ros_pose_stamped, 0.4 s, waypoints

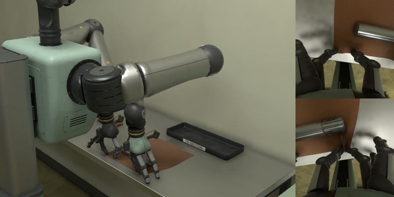R 333 -91 19, 9 -1 -100, -10 -100 0, 0, tips 0 -10 145, 23 78 145, 0 7 147, -23 78 145. L 334 82 18, 11 0 -99, 12 -99 1, 30, tips 0 24 145, 23 -102 130, 0 -24 146, -23 -102 129. Base. Camera -534 -1041 759, 65 68 -34, 73 -69 1
right_pose: {position: {x: 0.3333, y: -0.0905, z: 0.0186}, orientation: {x: 0.998, y: -0.048, z: 0.047, w: 0.001}}
right_gripper: {position: 0.0000}
right_thumb: {thumb_x: 0.0000, thumb_y: -0.0098, thumb_z: 0.1452}
right_index: {index_x: 0.0230, index_y: 0.0775, index_z: 0.1450}
right_middle: {middle_x: 0.0000, middle_y: 0.0067, middle_z: 0.1468}
right_ring: {ring_x: -0.0230, ring_y: 0.0775, ring_z: 0.1450}
left_pose: {position: {x: 0.3336, y: 0.0824, z: 0.0177}, orientation: {x: 0.997, y: 0.060, z: 0.057, w: 0.002}}
left_gripper: {position: 0.0304}
left_thumb: {thumb_x: 0.0000, thumb_y: 0.0243, thumb_z: 0.1447}
left_index: {index_x: 0.0230, index_y: -0.1016, index_z: 0.1302}
left_middle: {middle_x: 0.0000, middle_y: -0.0238, middle_z: 0.1461}
left_ring: {ring_x: -0.0230, ring_y: -0.1023, ring_z: 0.1291}
base: {forward: 0.0000, left: 0.0000, turn_left: 0.000}

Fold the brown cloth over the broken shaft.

right_pose: {position: {x: 0.3333, y: -0.0913, z: 0.0168}, orientation: {x: 0.998, y: -0.047, z: 0.046, w: 0.003}}
right_gripper: {position: 0.0001}
right_thumb: {thumb_x: 0.0000, thumb_y: 0.0174, thumb_z: 0.1288}
right_index: {index_x: 0.0230, index_y: 0.0781, index_z: 0.1453}
right_middle: {middle_x: 0.0000, middle_y: -0.0328, middle_z: 0.1185}
right_ring: {ring_x: -0.0230, ring_y: 0.0781, ring_z: 0.1453}
left_pose: {position: {x: 0.3333, y: 0.0771, z: 0.0144}, orientation: {x: 0.997, y: 0.059, z: 0.054, w: 0.001}}
left_gripper: {position: 0.0180}
left_thumb: {thumb_x: 0.0000, thumb_y: 0.0169, thumb_z: 0.1450}
left_index: {index_x: 0.0230, index_y: -0.1029, index_z: 0.1293}
left_middle: {middle_x: 0.0000, middle_y: -0.0183, middle_z: 0.1463}
left_ring: {ring_x: -0.0230, ring_y: -0.1024, ring_z: 0.1290}
base: {forward: 0.0000, left: -0.0001, turn_left: 0.000}
